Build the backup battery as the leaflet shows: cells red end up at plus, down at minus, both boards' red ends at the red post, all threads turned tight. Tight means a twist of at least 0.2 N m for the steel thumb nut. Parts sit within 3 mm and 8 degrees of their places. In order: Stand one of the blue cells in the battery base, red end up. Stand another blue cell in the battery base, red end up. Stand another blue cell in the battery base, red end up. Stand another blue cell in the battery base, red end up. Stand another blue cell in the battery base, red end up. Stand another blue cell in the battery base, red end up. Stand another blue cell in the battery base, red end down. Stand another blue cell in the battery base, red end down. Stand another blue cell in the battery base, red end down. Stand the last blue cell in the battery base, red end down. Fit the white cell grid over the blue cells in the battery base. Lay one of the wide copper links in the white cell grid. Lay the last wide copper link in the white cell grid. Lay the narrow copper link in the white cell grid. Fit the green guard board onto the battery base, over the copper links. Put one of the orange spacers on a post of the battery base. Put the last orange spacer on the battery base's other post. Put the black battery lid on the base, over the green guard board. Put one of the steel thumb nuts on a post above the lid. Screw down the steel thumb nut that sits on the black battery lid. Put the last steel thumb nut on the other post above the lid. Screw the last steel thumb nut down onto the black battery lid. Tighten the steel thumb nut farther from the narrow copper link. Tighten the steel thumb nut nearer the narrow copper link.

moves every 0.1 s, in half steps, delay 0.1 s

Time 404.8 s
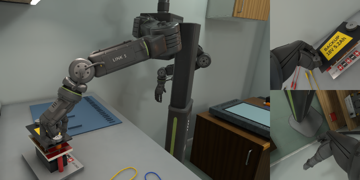C518 R557626583531580552455560434081t513490603i518589604m503590605r489590602l476588586e616549558 L448580360508599507576490564016t517476604i519447605m503449605r492465548l482466543e526511404

Lt493473488
hold
Lt496480492i499511496m501510495r500499500
Lt497493498i500504499m501503499r500499500
Lt500501500i500499500m500499500r500501500
L499500504t499501500r500501500
Lt499502500i500498500m499498500
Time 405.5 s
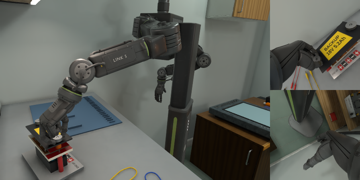C518 R557626583531580552455560434081t513490603i518589604m503590605r489590602l476588586e616549558 L448580360508599507577490563018t518478604i519446605m503447605r491465547l482465542e526511404

Lt499502500i500497500m500498500
Lt498505500i500494500m500493500r500500501l500500501
Lt497510500i500486500m501486500r500501503l500501503
Lt497514500i500479500m501479499r500501506l501503504
Lt497514500i500474499m502475499l500501503
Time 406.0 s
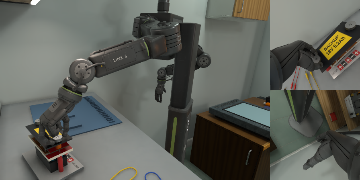C518 R557626583531580552455560434081t513490603i518589604m503590605r489590602l476588586e616549558 L448580360508599507577490563029t516483604i519441605m503441605r491465548l481465543e526511404

Li500477498m503479498
Lt498505500i501482497m503486498r500500502l500500501
Li501495499r500500502l501500502
Li501508502m500506502l500500502
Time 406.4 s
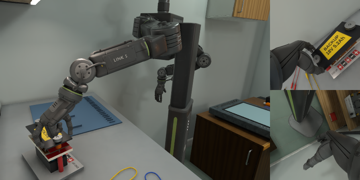C518 R557626583531580552455560434081t513490603i518589604m503590605r489590602l476588586e616549558 L449580360508599507577490563069t513496604i519414603m506415603r492466553l481466547e526511404

Li500511502m499510502r500500502l500500501
Li500510502m499510502l500500501
Li500508501
Li500506501m499505501l501500501
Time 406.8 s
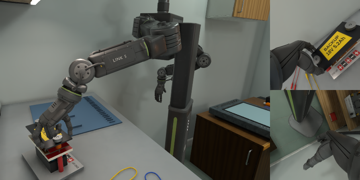C518 R557626583531580552455560434081t513490603i518589604m503590605r489590602l476588586e616549558 L448580360508599506577490563064t512497604i520420605m506420605r492466555l482467548e526511404

L500500503i500505501m499505501
L500484503e506502502
L502462504i500505500m500505500l500500501
L502438504m500505500
L506424505i500499500m500501500
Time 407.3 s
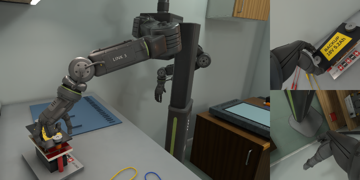C518 R557626583531580552455560434081t513490603i518589604m503590605r489590602l476588586e616549558 L448578360508599506577490563059t513497604i520426606m505425606r492466556l482467549e527511405

L514420512i500497500m500498500
L524422518
L530438523
L533456526
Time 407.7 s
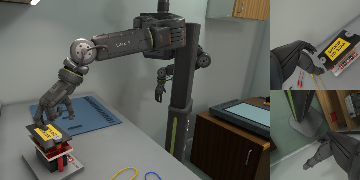C518 R557626583531580552455560434081t513490603i518589604m503590605r489590602l476588586e616549558 L450566361508599506577490563059t513497604i520425606m505425605r492466556l482467550e531506405

L524474521
hold
hold
hold
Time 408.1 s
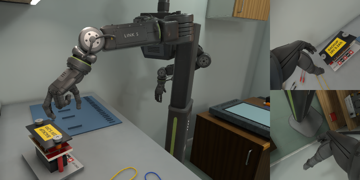C518 R557626583531580552455560434081t513490603i518589604m503590605r489590602l476588586e616549558 L455560364508599506577490563060t513497604i520425605m505425605r492466556l482467550e536503407

hold
hold
hold
hold
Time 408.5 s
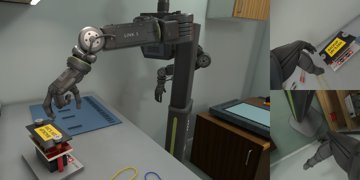C518 R557626583531580552455560434081t513490603i518589604m503590605r489590602l476588586e616549558 L454560364508599507577490563060t513497604i520425605m505425605r492466556l482467550e536503407

hold
hold
hold
hold
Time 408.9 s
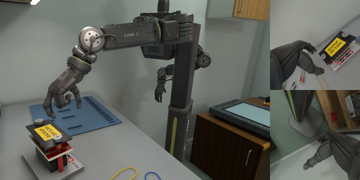C518 R557626583531580552455560434081t513490603i518589604m503590605r489590602l476588586e616549558 L455560364508599507577490563060t513497604i520425605m505425605r492466556l482467550e536503407

hold
hold
hold
hold
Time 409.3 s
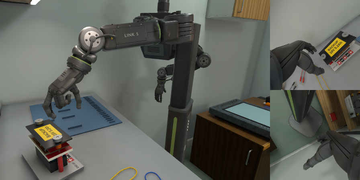C518 R557626583531580552455560434081t513490603i518589604m503590605r489590602l476588586e616549558 L455560364508599507577489563060t513497604i520425605m505425605r492466556l482467550e536503407

done
